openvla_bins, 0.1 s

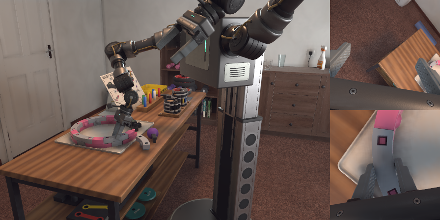R -244 127 1356, -37 92 8, -49 -27 83, 33. L 8 -158 727, -74 67 10, -33 -48 81, 110. Base. Camera 597, 0 -95 -31

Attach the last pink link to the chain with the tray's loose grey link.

128 129 128 128 128 128 107 128 128 128 128 128 128 255 128 128 128
